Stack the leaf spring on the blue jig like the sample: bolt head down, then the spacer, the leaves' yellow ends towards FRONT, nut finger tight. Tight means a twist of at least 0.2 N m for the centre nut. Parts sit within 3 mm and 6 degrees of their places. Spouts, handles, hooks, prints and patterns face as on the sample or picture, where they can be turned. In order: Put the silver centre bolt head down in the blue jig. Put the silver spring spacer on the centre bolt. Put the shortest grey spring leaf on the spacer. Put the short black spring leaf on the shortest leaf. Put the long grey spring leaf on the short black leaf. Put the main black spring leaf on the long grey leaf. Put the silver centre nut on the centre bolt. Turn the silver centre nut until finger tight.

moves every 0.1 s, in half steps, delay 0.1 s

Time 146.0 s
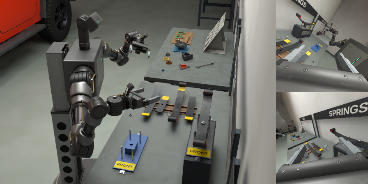C529 R515700608577507563563494423110e432749567 L503713762503507400406467495110e467757852

hold
R500496500 L500496500
R500488500e500490500 L500488500e500490500
R500478500e500478500 L500478500e498478500
R500466500e500466502 L500466500e498466500
R498458500e500458500 L498458500e500458500
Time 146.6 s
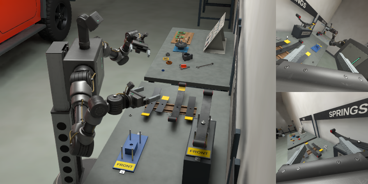C529 R515697608577507563563494423110e432745567 L503709762502507400406467495110e467753852

R498448500e500450496 L498448500e504452502
R500448500e500448496 L500448500e506450502
R500450500e502450498 L500450500e504452500
R500454500e502454500 L500454500e500454500
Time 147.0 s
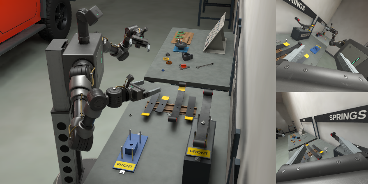C529 R515687608577507563563494423110e432735567 L503699762502507400406468495110e468744852

R500454500e500456500 L500454500e500456500
R500458502e500458500 L500458500e498458500
R500456500e500456500 L500458500e500458500
R500458500e500458500 L500458500e498458500
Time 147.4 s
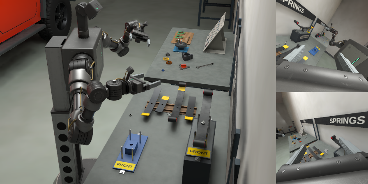C529 R515678608577507563563494423110e432726567 L503690762503507400406467495110e468735852

R500454500e500456500 L500456500e500456500
R500458500e500458502 L500458500e498458500
R500456500e500456500 L500456500e500456500
R500460500e500460502 L500458500e498460500
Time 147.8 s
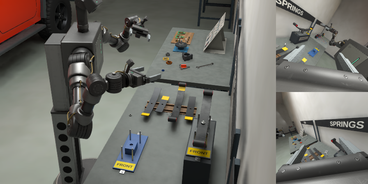C529 R515669608577507563563494423110e432717567 L503682762502507400406467495110e468726852

R500454500e500454500 L500454500e500456500
R498454500e500456500 L500456500e498456500
R498454500e500454500 L498456500e500456500
R500456502e500456500 L498456502e500456500
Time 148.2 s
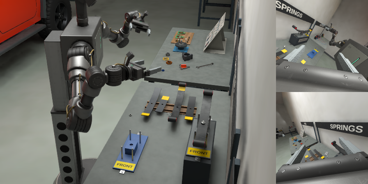C529 R515660608577507563563494423110e432708567 L503673762502507400406467495110e468717852

R500456500e500456500 L500456502e500456500
R500458500e500458500 L500458500e500458500
R500460500e500460502 L500460500e498460500
R500468500e498466504 L500466500e494464498
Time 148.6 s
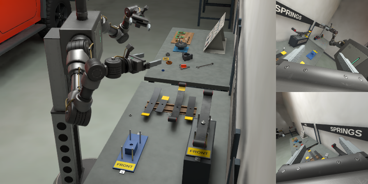C529 R515651608577507563563494423110e432699567 L503664762502507400406467495110e468708852

R500478500e498476506 L500478500e492472498
L500490500
hold
hold
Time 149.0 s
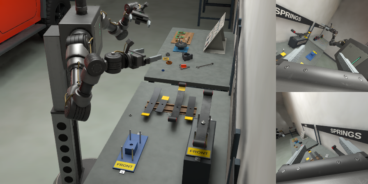C529 R515648608577507563563494423110e432697568 L503660762502507400406467495110e466705852

hold
hold
R498498500
B500500498
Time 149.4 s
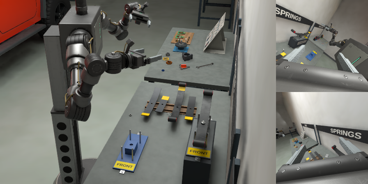C529 R515648608577507563563494423110e432697567 L503660762502507400406467495110e467705852

B500500491
B499500480
L500498498 B498500468
R498500496 B498500458
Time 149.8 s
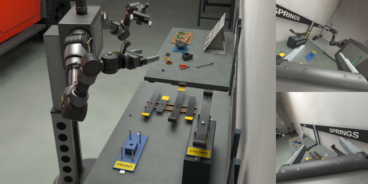C529 R509648603580507559559494420110e424696566 L505660757498507400406467500110e473705849

R496498496 L498498496 B498500449
R496498496 B498500440
L500500498 B497500432
B497500426
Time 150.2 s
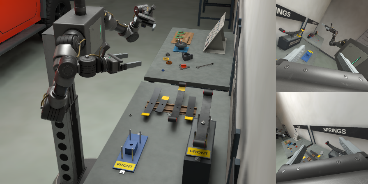C529 R488647588589507545545494411110e398696566 L509660740481507402407467516110e493705836

R498500500 B496500421
B496500418
B496500417
B497500417
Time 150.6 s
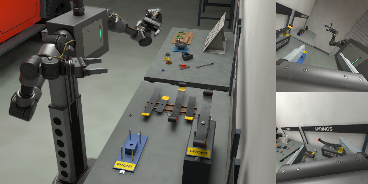C529 R454648573597507523524494403110e362696573 L510660717459507409413467537110e516705814

L502500500 B497500417
B496500421
B496500426
B497500432
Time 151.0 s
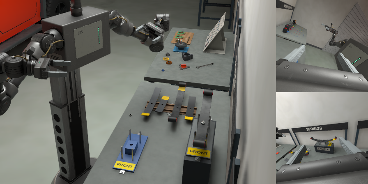C529 R419648567600507501501494400110e329696587 L506660694440507421423467555110e534705787

L498498504 B498500439
B498500449
B498500458
R504500502 B498500468
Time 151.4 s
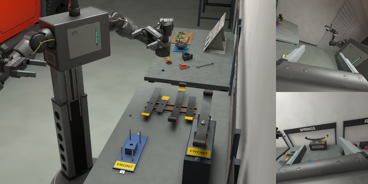C529 R394648567599507485486494401110e309696601 L500660679428507431433467567110e543705767

L502500502 B499500480
R502498502 B499500491
R504498500 L502500504
hold
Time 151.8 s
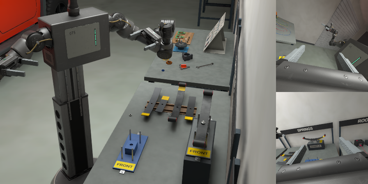C529 R388647568598507481482494402110e304696605 L498660676425507434436467569110e544705762

L502500502
R500500500
hold
hold
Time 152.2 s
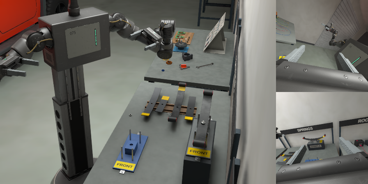C529 R389647568598507482482494402110e304696605 L499660676425507434435467569110e544705762

hold
hold
L516518497504500498460
L532540495512498498460
L548562492522494493460
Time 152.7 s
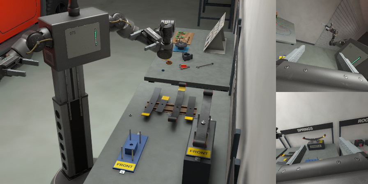C529 R389647568598507482482494402110e304696605 L500662676426509434435467569099e544704764

L560578490532490491462
L568588489538488489500e523438537
L574592487540486486500e528422541
L576594487540484486500e527422531
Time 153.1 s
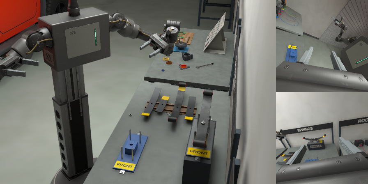C529 R389647568598507482482494402110e304696605 L512678674431528433429457556053e548693771

L578596489539480484500e525432515
L576594489537478485500e520446503
L578594489537478485500e518456491
L578594489535476485500e515466483
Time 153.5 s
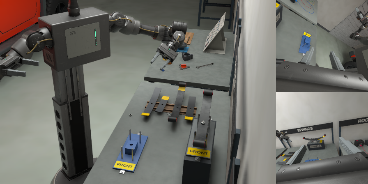C529 R389647568598507482482494402110e304696605 L528697671444552435418453534053e552682772

L578592489533474485500e515474475
L578592489531472485500e513480473
L578590489529472483500e513484469
L580592489529470483500e511496462
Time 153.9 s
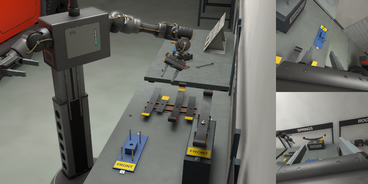C529 R389647568598507482482494402110e304696605 L544716669461570441410457508053e555677767

L578590489527470483500e508502460
L578590489525468481500e506506458
L580588487523466479500e504512456
L580588489523466479500
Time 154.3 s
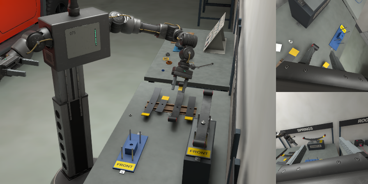C529 R389647568598507482482494402110e304696605 L560734667482584450407469482053e556678759

L580590489521466479500
L578586487517466477500
L576586487515466477500
L570580489513468477500
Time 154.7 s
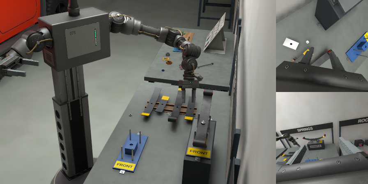C529 R389647568598507482482494402110e304696605 L576752665505592461411486457053e555684749

L560570490509472480500
L540556492505480486500
L522540493502490492500
L508522494500496496500
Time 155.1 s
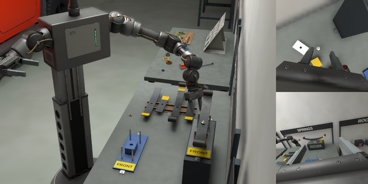C529 R389648568598507482482494402110e304696605 L587766664521593469418500442053e553690743

L502508496
hold
hold
hold
hold
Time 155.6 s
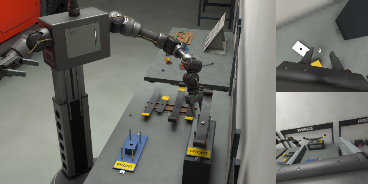C529 R389647568598507482482494402110e304696605 L587767663523592469419500442053e553690742

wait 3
L500506502500500500483
L502516504
L504526504
L504534504
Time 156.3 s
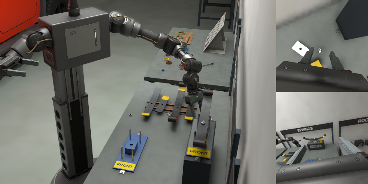C529 R389647568598507482482494402110e304696605 L588769664523592469419500442041e553691742

L504542504
L502544504
L502542502
L500534500
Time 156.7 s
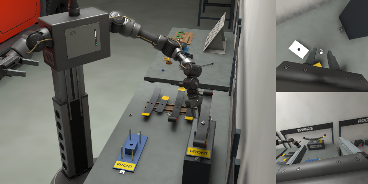C529 R389647568598507482482494402110e304696605 L588778664523592469419500442036e551695740

L500520500
hold
hold
hold
